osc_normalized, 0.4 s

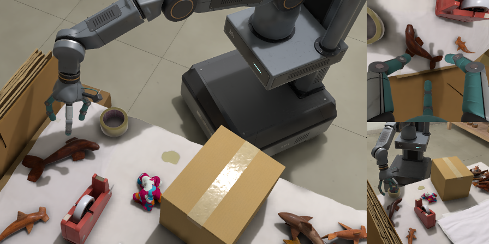R 819 47 568, 27 28 -92, 92 20 33, 79, tips 0 -47 146, 41 24 146, -41 24 146. Camera 906 801 1708, -30 -45 -84, -89 46 7

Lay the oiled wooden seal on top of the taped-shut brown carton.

[0.005, 0.002, -0.169, 0.000, 0.000, 0.000, -0.11, 0.000, 0.000, 0.000, 0.000, 0.000, 0.000, 0.000, 0.000, 0.000]
